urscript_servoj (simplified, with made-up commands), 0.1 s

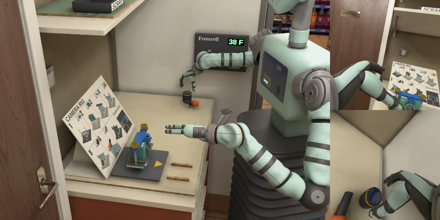R joints -35 50 29 104 53 -69 62, 216 -644 99, 0 1 -100, 61 -79 0, 70, tips 12 -2 104, 18 80 106, 3 81 105. L joints 11 32 -18 130 46 -53 83, 433 87 295, 26 -86 -45, -95 -16 -25, 81, tips 13 10 103, 18 -89 104, 3 -89 105. Torso joints 392. Base. Camera 695 1130 952, -17 -86 -48, -98 20 -1
right: servoj([-0.6086, 0.8655, 0.5067, 1.8135, 0.9326, -1.1972, 1.0798])
right: rq_move(33)
right: set_thumb([0.012, -0.002, 0.104])
right: set_index([0.018, 0.080, 0.106])
right: set_middle([0.003, 0.081, 0.105])
left: servoj([0.1980, 0.5500, -0.3088, 2.2682, 0.8003, -0.9205, 1.4461])
left: rq_move(0)
left: set_thumb([0.013, 0.010, 0.103])
left: set_index([0.018, -0.089, 0.104])
left: set_middle([0.003, -0.089, 0.105])
set_torso([0.392])
set_base([0.000, 0.000, 0.0000])

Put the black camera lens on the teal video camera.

right: servoj([-0.5852, 0.8461, 0.4735, 1.7880, 0.8906, -1.1780, 1.0734])
right: rq_move(34)
